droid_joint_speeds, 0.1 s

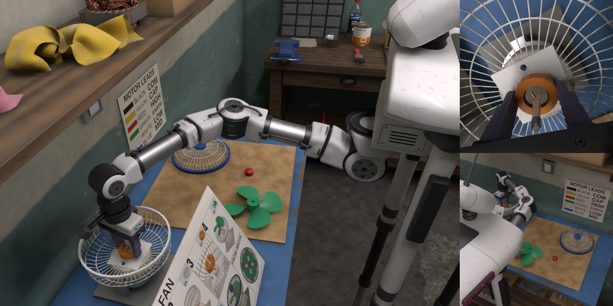R joints -1 102 -98 68 104 -87 165, 759 362 127, 0 1 -100, 99 -13 0, 49. Torso joints 657. Base. Camera 284 803 850, 31 -74 -59, -93 -36 -3

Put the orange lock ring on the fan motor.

[0.00, 0.00, 0.00, 0.01, 0.00, 0.00, 0.00, 0.42, 0.000, 0.000, 0.000, 0.00]
